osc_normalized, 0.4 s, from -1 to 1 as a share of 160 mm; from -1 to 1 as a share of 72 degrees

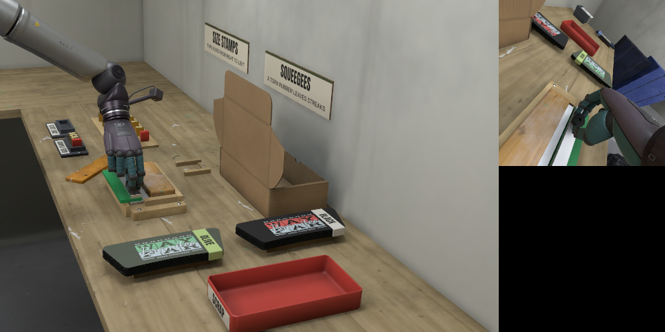R 615 -68 64, 0 0 -100, 29 -96 0, 23, tips 15 27 125, 24 65 125, 7 64 126, -10 40 66, -21 39 59. Base. Camera 676 -1388 631, 14 92 -37, 99 -14 4

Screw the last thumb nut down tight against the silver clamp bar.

[0.001, -0.003, -0.003, 0.000, 0.001, -0.178, 0.86, 0.003, 0.043, -0.014, -0.006, -0.012, -0.005, -0.003, -0.018, -0.009, 0.000, 0.000, -0.013, 0.002, 0.000, -0.009, 0.000, 0.000, 0.000]
